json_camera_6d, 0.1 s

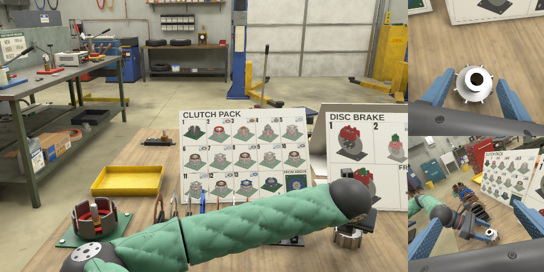R 549 -10 693, -90 9 43, 41 -19 89, 110. L 368 223 828, 37 46 81, 86 17 -49, 66. Base. Camera 1359, -1 -94 -35
{"right": {"position": [0.549, -0.010, 0.693], "rotation": [-0.160, -0.978, -0.136, 0.406, -0.191, 0.894], "gripper": 0.110}, "left": {"position": [0.368, 0.223, 0.828], "rotation": [0.360, -0.874, 0.327, 0.856, 0.170, -0.489], "gripper": 0.066}, "base": [0.000, 0.000, 0.000]}

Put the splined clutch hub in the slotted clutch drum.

{"right": {"position": [0.549, -0.010, 0.692], "rotation": [-0.161, -0.977, -0.137, 0.407, -0.192, 0.893], "gripper": 0.110}, "left": {"position": [0.370, 0.226, 0.833], "rotation": [0.359, -0.875, 0.325, 0.856, 0.170, -0.488], "gripper": 0.066}, "base": [0.000, 0.000, 0.000]}
